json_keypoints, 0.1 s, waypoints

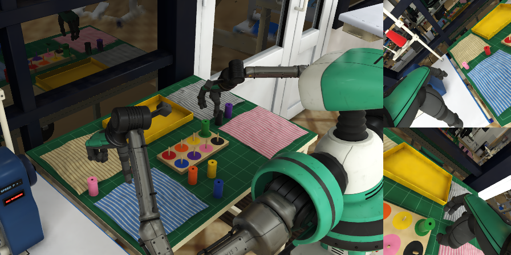R 648 -144 914, 0 -1 -100, 99 -10 0, 52, tips 15 13 125, 24 80 125, 6 81 126, -10 40 66, -22 39 59. L 426 417 1088, 0 0 -100, -100 1 0, 96, tips 15 12 123, 23 -106 124, 6 -106 125, -10 -40 66, -21 -39 60. Base. Camera -272 853 1764, 58 -58 -57, -68 -73 4
{"right": {"points": [647.4, -143.2, 1033.9, 611.7, -140.3, 913.8, 683.4, -147.6, 914.0], "thumb": [14.6, 13.4, 124.6], "index": [24.0, 80.0, 125.3], "middle": [6.3, 80.8, 125.8], "ring": [-9.8, 40.3, 65.7], "little": [-21.7, 39.0, 59.4]}, "left": {"points": [425.9, 416.9, 1207.9, 367.5, 417.4, 1088.1, 483.5, 416.4, 1087.8], "thumb": [15.1, 12.3, 123.0], "index": [23.2, -105.5, 124.3], "middle": [6.1, -106.2, 125.3], "ring": [-9.9, -39.8, 65.9], "little": [-21.4, -38.8, 59.7]}, "base": [0.0, 0.0, 0.000]}

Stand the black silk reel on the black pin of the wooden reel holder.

{"right": {"points": [654.7, -168.1, 1033.5, 619.5, -160.9, 913.4, 690.0, -176.9, 913.6], "thumb": [14.7, 13.1, 124.6], "index": [24.0, 80.7, 125.3], "ring": [-9.9, 39.3, 64.7], "little": [-21.5, 39.0, 59.6]}, "left": {"points": [425.8, 417.0, 1208.3, 367.8, 417.0, 1088.3, 483.8, 417.0, 1088.3], "thumb": [15.0, 12.0, 123.1], "index": [23.1, -105.7, 124.2], "middle": [6.2, -106.2, 125.3], "ring": [-9.9, -39.8, 65.6], "little": [-20.8, -38.7, 59.6]}, "base": [0.1, 0.6, 0.000]}
